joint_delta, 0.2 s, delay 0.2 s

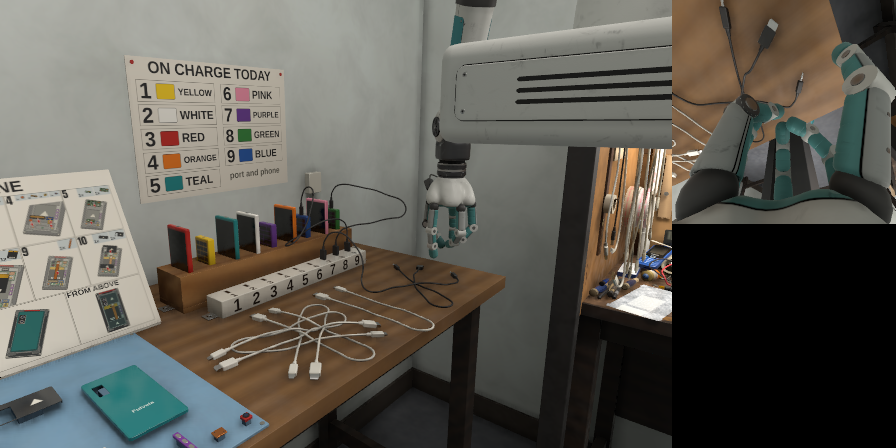R joints 40 51 110 0 18 137, 418 -301 84, 1 0 -100, -100 -5 -1, 6, tips 0 -13 143, 83 -27 146, 7 7 136, -7 6 136, -37 -12 156. Torso joints 851. Base. Camera -31 560 354, 65 -72 -23, -74 -67 -1

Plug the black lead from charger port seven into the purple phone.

R528483520503501355524t500484490i530490482m504507497r496509496l425476473 B500500500
